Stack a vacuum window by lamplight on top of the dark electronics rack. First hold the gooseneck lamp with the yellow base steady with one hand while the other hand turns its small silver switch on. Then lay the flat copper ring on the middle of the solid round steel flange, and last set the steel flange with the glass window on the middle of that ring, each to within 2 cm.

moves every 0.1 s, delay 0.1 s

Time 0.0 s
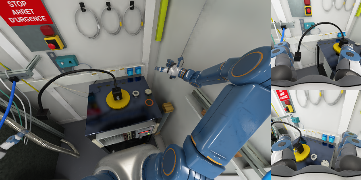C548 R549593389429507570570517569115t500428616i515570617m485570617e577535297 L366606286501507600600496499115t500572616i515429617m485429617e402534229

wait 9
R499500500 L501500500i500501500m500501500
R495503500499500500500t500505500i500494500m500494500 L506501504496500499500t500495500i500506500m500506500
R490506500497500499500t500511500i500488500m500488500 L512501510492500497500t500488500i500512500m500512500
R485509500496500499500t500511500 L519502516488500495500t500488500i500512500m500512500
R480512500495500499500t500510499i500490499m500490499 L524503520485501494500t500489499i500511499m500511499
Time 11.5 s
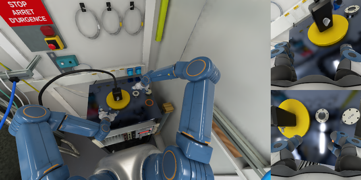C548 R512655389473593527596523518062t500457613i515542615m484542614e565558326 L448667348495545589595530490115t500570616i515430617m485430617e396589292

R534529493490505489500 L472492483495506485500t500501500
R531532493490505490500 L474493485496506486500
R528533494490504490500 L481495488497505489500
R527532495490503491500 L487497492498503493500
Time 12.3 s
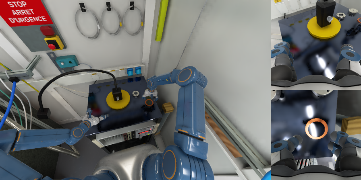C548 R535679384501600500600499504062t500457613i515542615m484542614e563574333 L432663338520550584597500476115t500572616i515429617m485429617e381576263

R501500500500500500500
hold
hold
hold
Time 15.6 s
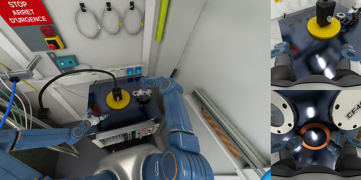C548 R522691399501600500600499506058t500459610i515540613m484540613e549596340 L432663338520550584597500476115t500572616i515429617m485429617e381576264

Rt500507499i500493499m500493498
hold
R501502499
R501499499
R501494499m501493498
R501487500t500508498
R501481500e499485500
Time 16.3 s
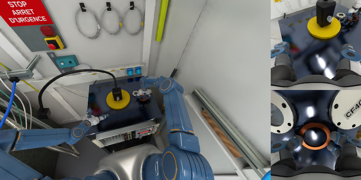C548 R522690399501600500600499506058t500459610i516539613m484539612e550595339 L432663338520550584597500476115t500572616i515429617m485429617e381576263

R503479504501500500500
R508481510502500500500
R515489519503500500500
R521498526503501500500
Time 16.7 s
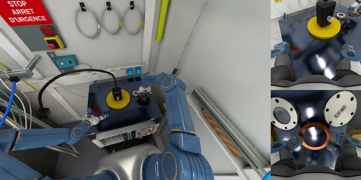C548 R525681402501600502600498506057t500459610i516539613m485539612e551590339 L432662338520550584597500476115t500572616i515429617m485429617e381575264

R522502527504501500500
R519503523504500500500
R514503517503500500500
R510502512
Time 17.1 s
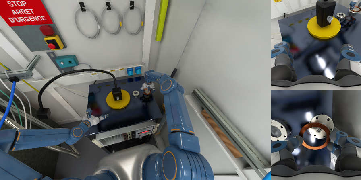C548 R533682412501600507600498505057t500459610i516539613m485539612e550597339 L432662338520550584597500476115t500572616i515429617m485429617e381575263

R506501507
R502500503501500500500i498494498
hold
hold
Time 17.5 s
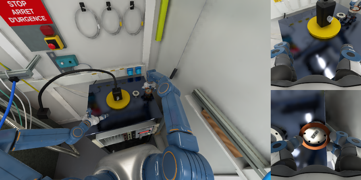C548 R536683416501600508600498505057t500459610i516539613m485539612e548602339 L432662338520550584597500476115t500572616i515429617m485429617e381575263

hold
R501503499
R501506499
R501507499
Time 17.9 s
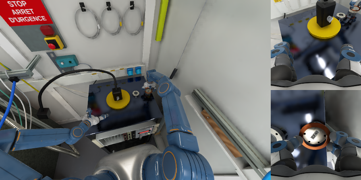C548 R536683416501600509600498505058t500459610i516539613m485539612e548602339 L432662338520550584597500476115t500572616i515429617m485429617e381575263

R501505499
R500503499
R500502500
R500501500
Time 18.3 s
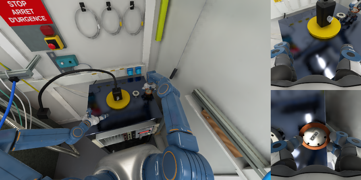C548 R536686416501600509600498505058t500459610i516539613m485539612e548604339 L432662338520550584597500476115t500572616i515429617m485429617e381575263

hold
hold
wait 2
R500499500t500504499i499497499m500497499
R500497500t500501500i500499500m500499500
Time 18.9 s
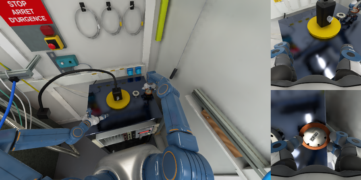C548 R536686416501600509600498505058t500459610i516539613m484539612e548605339 L432662338520550584597500476115t500572616i515429617m485429617e381575263

R500495499t500499501i500501501m500501501
R500492499t500498501i500502501m500502501
R500487499t500497502i500503502m500503502
R498481500t500492505i500508504m500508504
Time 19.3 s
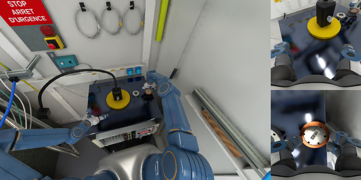C548 R536684416501600509600498505060t500458611i516540614m484540613e548603339 L432662338520550584597500476115t500572616i515429617m485429617e381575264

R492480498502503500500t500488504i500512503m500513504
R484482495503505499500t500487503i500512502m500512503
R472490492505509498500t500491501m500509501
R462498491508512498500e482474499
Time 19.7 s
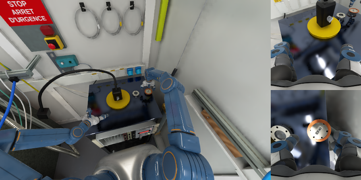C548 R529676414504599513600497496084t500445616i516552617m484553617e549591339 L432662338520550584597500476115t500572616i515429617m485429617e381575264

R458502490509513498500
R457502489508514498500
R459503489508514499500
R463503491507512499500
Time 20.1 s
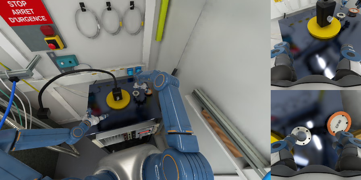C548 R513677410510597523597495478088t500444616i516554617m484555617e540584339 L432662338520550584597500476115t500572616i515429617m485429617e381575264

R472502493505509499500
R481501495504506499500
R490500497502503499500
R496500499
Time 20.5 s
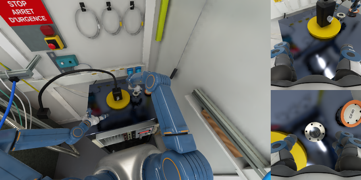C548 R501678407514595529594496466088t500444616i516554617m484555617e529583338 L432662338520550584597500476115t500572616i515429617m485429617e381575264

R500500500500501500500
hold
hold
R501507502t500503500i500496500m500497500
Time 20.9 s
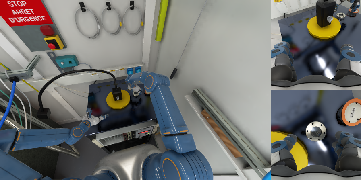C548 R501678407515595529594496465088t500444616i516554617m484555617e527583338 L432662338520550584597500476115t500572616i515429617m485429617e381575263

R503515504t500506500i500494500m500495500
R503519505
R503517506t500506500i500494500m500495500
R502514504t500506500i500494499m500495500
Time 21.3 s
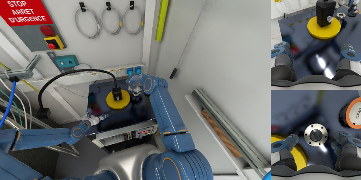C548 R502684409515595528594496465079t500448616i516549617m484551617e527589338 L432662338520550584597500476115t500572616i515429617m485429617e381575263

R502510502t500506498i500494498m500495499
R501507502t500505498i500494497m500495499
R501504501t500505497i500494497m500495498
R501503501t500505497i500495497m500494497
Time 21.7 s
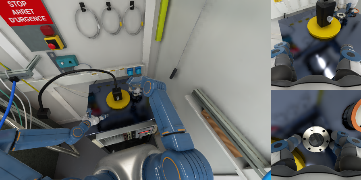C548 R503689411515595529594496465066t500455614i516542614m484545616e527595339 L432662338520550584597500476115t500572616i515429617m485429617e381575263

R501502501t500505497i500495497m500495497
R500502500t500499500i500495497m500495497
Rt500499501i500495497m501500500
Ri500495497m500500501
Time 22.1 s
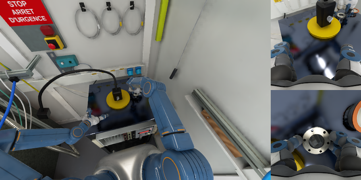C548 R503690411515595529594496465060t500456612i516537611m484542613e526596339 L432662338520550584597500476115t500572616i515429617m485429617e381575264

Rt500502500i499500500m500499500
Rt500507498i499498500m500495499
Rt500512497i499495500m500491498
Rt500514496i500491498m500488497
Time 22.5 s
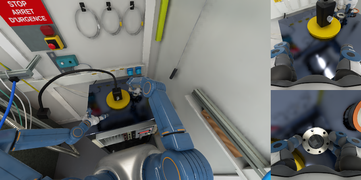C548 R503690411515595529594496465059t500458612i516537611m485542614e526596339 L432662338520550584597500476115t500572616i515429617m485429617e381575264

hold
Ri499491497
Rm501488497
hold
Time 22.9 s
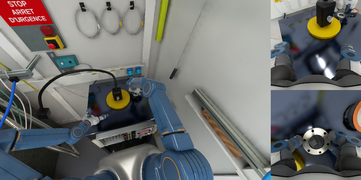C548 R503690411515595528594495465056t500459612i517536611m484541613e526596339 L432662338520550584597500476115t500572616i515429617m485429617e381575264

Ri497492497m502488497
R501499500
R501496500
R500491500
R500485500
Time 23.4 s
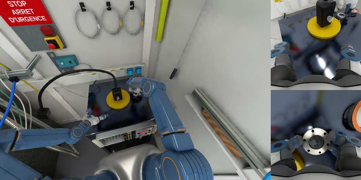C548 R503689411515595528594496465056t500459612i517536611m483541613e527595339 L432662338520550584597500476115t500572616i515429617m485429617e381575263

R501480500m504488497
R508478501501498500500
R516481502500497500500e512480499
R528489503500496500500
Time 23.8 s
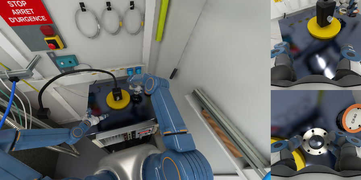C548 R505681411514594530594496467056t500459612i517536611m483541613e529589339 L432662338520550584597500476115t500572616i515429617m485429617e381575263

R536496505500494500500
R541500506500493500500
R541500506500493500500
R538501505500494500500i496492497m505488498
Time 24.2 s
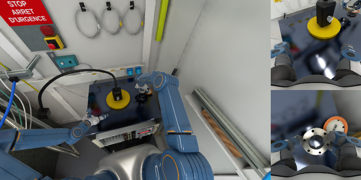C548 R521680413512594530597496476056t500459612i517536611m483541613e539584339 L432662338520550584597500476115t500572616i515429617m485429617e381575263

R532501505500495500500
R524501503500496500500
R517501502
R509500501500499500500
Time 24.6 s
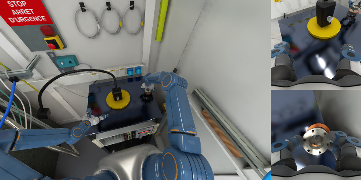C548 R534681416510594531598496483056t500459612i517536611m483541613e550585338 L432662338520550584597500476115t500572616i515429617m485429617e381575263

hold
Ri495492497m506488497
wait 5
R501498499
Ri494492497m507488497
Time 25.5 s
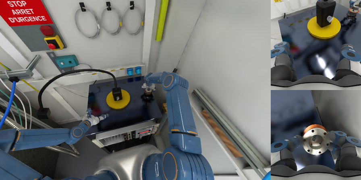C548 R535681416509595531598496483056t500459612i517536611m483541613e551586338 L432662338520550584597500476115t500572616i515429617m485429617e381575263

hold
hold
R500504500
R500509501
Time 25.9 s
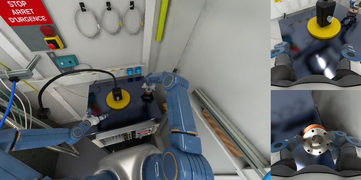C548 R535681416509594531598496483056t500459612i517535612m483541613e551586338 L432662338520550584597500476115t500572616i515429617m485429617e381575263

R500509501
R499506500
R500503499
R500501499m508488497
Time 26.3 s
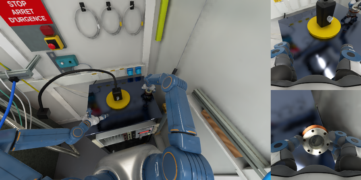C548 R535685416509595531598496483056t500459612i517535612m483541613e551589339 L432662338520550584597500476115t500572616i515429617m485429617e381575263

hold
hold
Rt500506499i498496499m502494499
R500498499t500501500i499500500m500499500
R500495500t500499501i500501501m500501501
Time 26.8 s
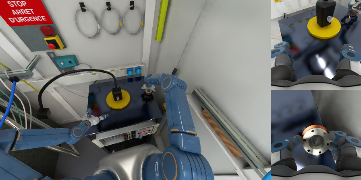C548 R535685416510595531598496483057t500459612i517536612m483542614e551589339 L432662338520550584597500476115t500572616i515429617m485429617e381575263

R500492500t500498501i500502501m500501501
R500486499t500498502i500503502m501502502
R500481498t500497502i500503502m500502502
R499475495t500492503i499511505m501508503
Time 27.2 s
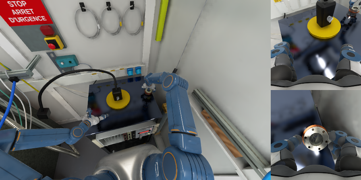C548 R535679416510594531598496483062t500456614i517538613m483544615e552585338 L432662338520550584597500476115t500572616i515429617m485429617e381575264

R498469493t500486502i499514504m501512502e502471494
R497467491t500484501i499520503m501515501e501469492
R497468489t500482501i499522501m501518500
R498476491t500484500i499519500m501515500
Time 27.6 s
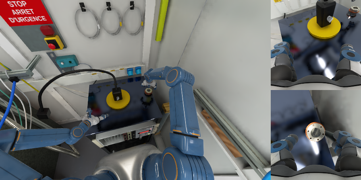C548 R534666412509594532598496483093t500441616i516556618m484558618e553572335 L432662338520550584597500476115t500572616i515429617m485429617e381575264

R499484495t500489500
R500492497i500508499m500507500
Rt500496500
R500499500m500502500
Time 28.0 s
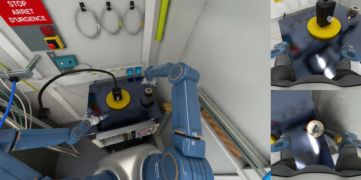C548 R534661411509594531598496483115t500430616i515569617m485570617e553568333 L432662338520550584597500476115t500572616i515429617m485429617e381575263

R500499500
hold
hold
hold
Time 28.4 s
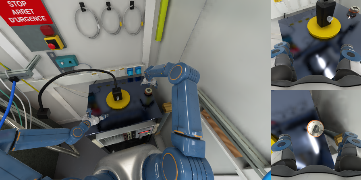C548 R534661411509595531598496483115t500428616i515571617m485571618e553568333 L432662338520550584597500476115t500572616i515429617m485429617e381575263

hold
hold
hold
hold
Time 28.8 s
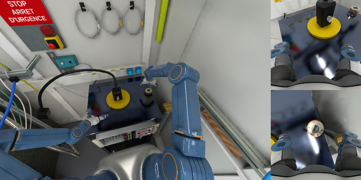C548 R534661411509595531598496483115t500428616i515571617m485571618e553568333 L432662338520550584597500476115t500572616i515429617m485429617e381575263

done
